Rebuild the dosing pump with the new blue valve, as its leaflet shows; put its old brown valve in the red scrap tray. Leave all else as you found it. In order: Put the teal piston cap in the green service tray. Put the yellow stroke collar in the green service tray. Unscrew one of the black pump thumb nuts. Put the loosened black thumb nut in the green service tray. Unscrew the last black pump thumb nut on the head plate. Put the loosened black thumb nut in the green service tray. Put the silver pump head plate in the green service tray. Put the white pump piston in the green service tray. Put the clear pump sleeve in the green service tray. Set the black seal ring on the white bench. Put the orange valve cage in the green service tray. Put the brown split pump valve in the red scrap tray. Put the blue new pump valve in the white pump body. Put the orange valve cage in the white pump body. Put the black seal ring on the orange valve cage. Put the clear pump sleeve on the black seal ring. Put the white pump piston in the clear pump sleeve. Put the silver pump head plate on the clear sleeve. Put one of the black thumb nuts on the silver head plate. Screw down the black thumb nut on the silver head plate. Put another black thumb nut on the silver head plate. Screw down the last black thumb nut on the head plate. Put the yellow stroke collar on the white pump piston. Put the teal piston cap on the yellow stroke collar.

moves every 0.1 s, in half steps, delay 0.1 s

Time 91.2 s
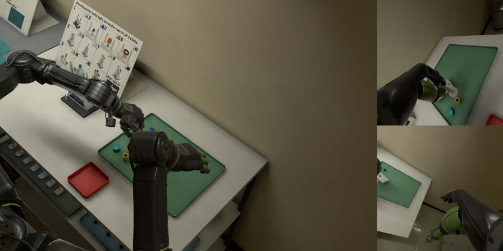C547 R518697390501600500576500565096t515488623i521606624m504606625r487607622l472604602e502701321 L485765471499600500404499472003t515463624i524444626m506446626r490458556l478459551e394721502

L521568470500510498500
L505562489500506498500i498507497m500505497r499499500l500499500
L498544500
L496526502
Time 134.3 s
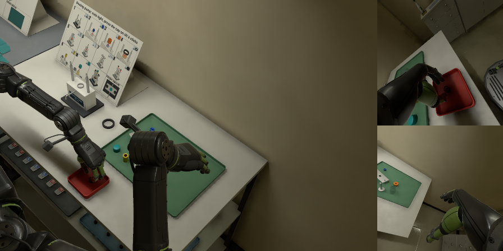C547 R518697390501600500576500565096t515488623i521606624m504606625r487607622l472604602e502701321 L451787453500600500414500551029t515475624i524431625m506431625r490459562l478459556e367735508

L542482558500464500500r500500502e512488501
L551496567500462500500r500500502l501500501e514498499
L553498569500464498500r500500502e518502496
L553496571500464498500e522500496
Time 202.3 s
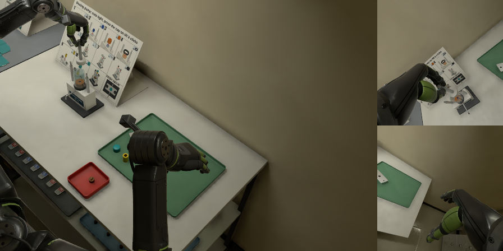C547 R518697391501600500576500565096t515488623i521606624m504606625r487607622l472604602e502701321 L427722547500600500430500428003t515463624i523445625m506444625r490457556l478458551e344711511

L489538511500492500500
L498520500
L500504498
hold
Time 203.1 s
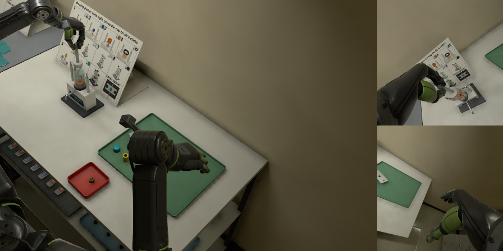C547 R518697391501600500576500565096t515488623i521606624m504606625r487607622l472604602e502701321 L425730550500600500434500425003t515463624i523445625m506444625r490457556l478458551e342713510

hold
L500496496
hold
L500496496
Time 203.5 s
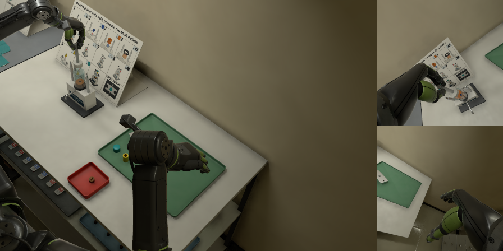C547 R518697391501600500576500565096t515488623i521606624m504606625r487607622l472604602e502701321 L425730550500600500434500425003t515463624i523445625m506444625r490457556l478458551e342713511

hold
hold
hold
L498508500
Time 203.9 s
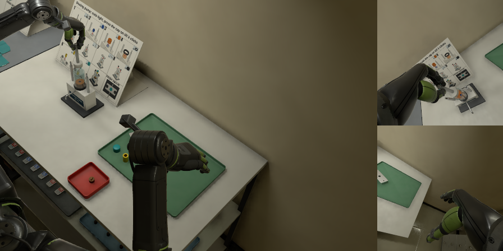C547 R518697391501600500576500565096t515488623i521606624m504606625r487607622l472604602e502701321 L425729550500600500434500425003t515463624i523445625m506444625r490457556l478458551e342713511

L496518502
L496522502
L498518500
L500510498
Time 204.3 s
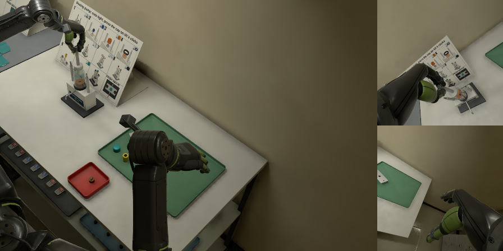C547 R518697391501600500576500565096t515488623i521606624m504606625r487607622l472604602e502701321 L425734550500600500434500425003t515463624i523445625m506444625r490457556l478458551e340715510

L500502498
hold
hold
hold
L498504498
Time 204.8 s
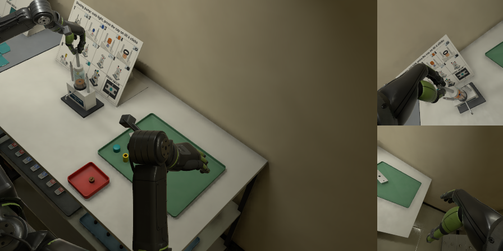C547 R518697391501600500576500565096t515488623i521606624m504606625r487607622l472604602e502701321 L425735550500600500434500425003t515463624i523445625m506444625r490457556l478458551e340715510

L496510498i500504499
L496512498
L498510498
L500506498
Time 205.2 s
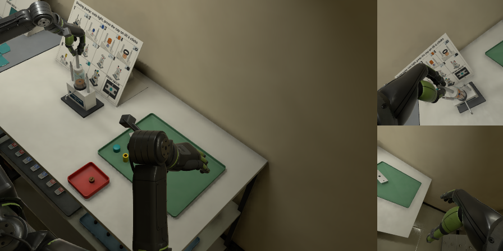C547 R518697391501600500576500565096t515488623i521606624m504606625r487607622l472604602e502701321 L424738551500600500434500425003t515463624i524445626m506444625r490457556l478458551e339716510

hold
hold
hold
L498512498
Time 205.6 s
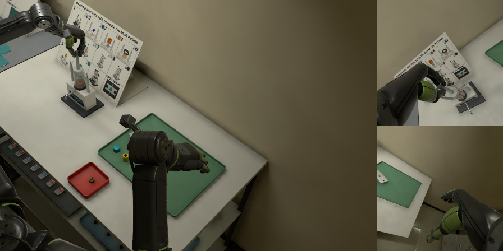C547 R518697391501600500576500565096t515488623i521606624m504606625r487607622l472604602e502701321 L424738551500600500434500425003t515463624i524445626m506444625r490457556l478458551e339716510

L498530498
L498540498
L498540498
L498534498
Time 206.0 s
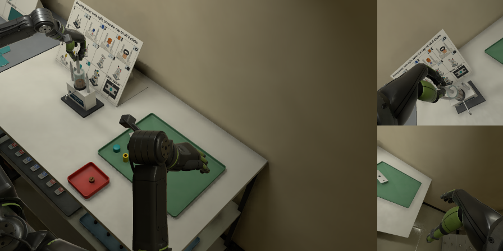C547 R518697391501600500576500565096t515488623i521606624m504606625r487607622l472604602e502701321 L424745550500600500434500425003t515463624i524445626m506444625r490457556l478458551e337719509

L500524498
L500512498
hold
hold
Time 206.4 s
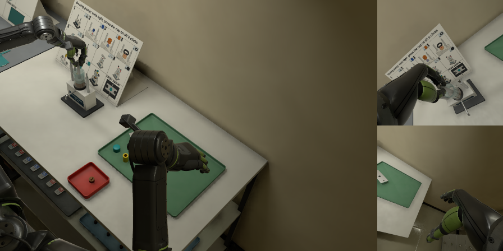C547 R518697391501600500576500565096t515488623i521606624m504606625r487607622l472604602e502701321 L424750550500600500434500425003t515463624i524445626m506444625r490457556l478458551e336720509

hold
Lt500493498
L500494498t500498499i500501499m500502499
Lt500501500i500499500m500499500
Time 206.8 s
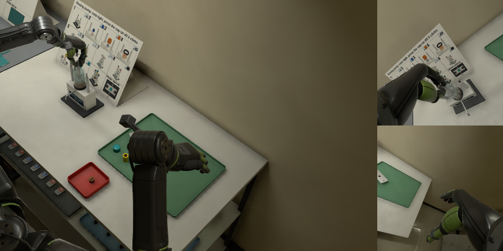C547 R518697391501600500576500565096t515488623i521606624m504606625r487607622l472604602e502701321 L424750550500600500434500425004t515463624i525446625m506444625r490457556l478458551e337720509

Lt500503500i500496500m500496500
L498494498t500504500i500495500m500495500
L498490498t500517500i500482500m500483500r500500503l501502502
L498476498t500525500i500475500m500476500r500501504l500501503
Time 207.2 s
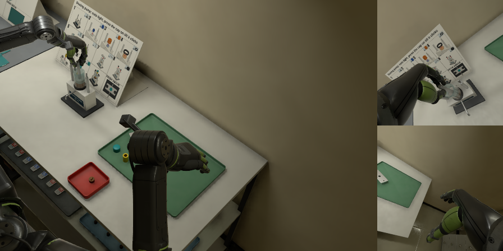C547 R518697391501600500576500565096t515488623i521606624m504606625r487607622l472604602e502701321 L424750550500600500434500425012t515467624i525441625m506439625r490457556l478458551e337720509

L502460496t500520500i499479500r500502507l500502506
L515448486500504500500r500501504
L529448473500508500500r499499503l500500503
L550480455500508500500r500500502l501500502
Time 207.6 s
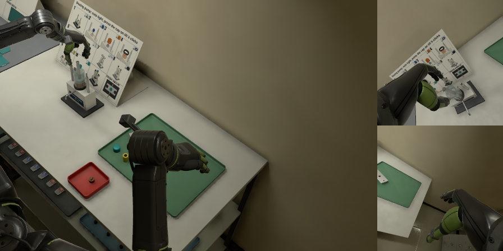C547 R518697391501600500576500565096t515488623i521606624m504606625r487607622l472604602e502701321 L427741549500600500433500426057t515489624i524417625m507417625r490459563l478461557e341717510

L569516441500508500500r500500502e545502508
L576536436500510500500
L574538436500510500500r500501501l500500501
L572542437500510500500r500501501
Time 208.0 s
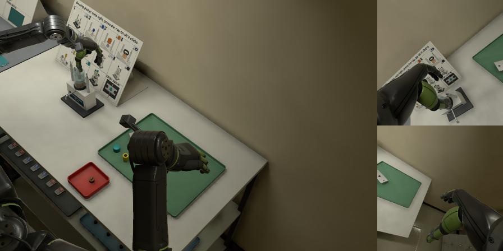C547 R518697391501600500576500565096t515488623i521606624m504606625r487607622l472604602e502701321 L442745536500600500428500431058t515490624i524417625m507417625r490459565l479461559e352720512

L570544439502510500500
L570546439500510500500r500500501
L568548439500510498500
L569550441500508498500
